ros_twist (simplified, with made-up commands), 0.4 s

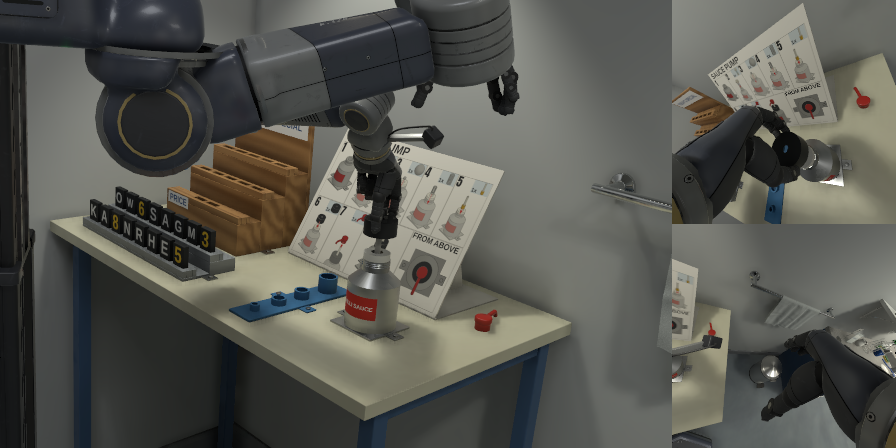R 490 63 436, 0 0 -100, 100 0 0, 96, tips 15 -12 123, 21 106 124, 4 106 125, -13 107 122, -28 104 102. L 471 303 194, 0 0 -100, -50 -87 0, 50, tips 15 -12 124, 24 -77 125, 6 -77 125, -10 -42 56, -22 -42 51. Base. Camera 68 -1006 589, 23 93 -29, 97 -21 8

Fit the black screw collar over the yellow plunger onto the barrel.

right_twist: {linear: {x: 0.000, y: 0.000, z: 0.000}, angular: {x: 0.00, y: 0.00, z: 0.00}}
right_gripper: {position: 0.096}
right_thumb: {thumb_x: 0.000, thumb_y: 0.000, thumb_z: 0.000}
right_index: {index_x: 0.000, index_y: 0.000, index_z: 0.000}
right_middle: {middle_x: 0.000, middle_y: 0.000, middle_z: 0.000}
right_ring: {ring_x: 0.000, ring_y: 0.000, ring_z: 0.000}
right_little: {little_x: 0.000, little_y: 0.000, little_z: 0.000}
left_twist: {linear: {x: -0.001, y: -0.002, z: -0.027}, angular: {x: 0.00, y: 0.00, z: 0.00}}
left_gripper: {position: 0.035}
left_thumb: {thumb_x: 0.000, thumb_y: 0.000, thumb_z: 0.000}
left_index: {index_x: 0.000, index_y: 0.000, index_z: 0.000}
left_middle: {middle_x: 0.000, middle_y: 0.000, middle_z: 0.000}
left_ring: {ring_x: 0.000, ring_y: 0.000, ring_z: 0.000}
left_little: {little_x: 0.000, little_y: 0.000, little_z: 0.000}
cmd_vel: {linear: {x: 0.000, y: 0.000}, angular: {z: 0.000}}
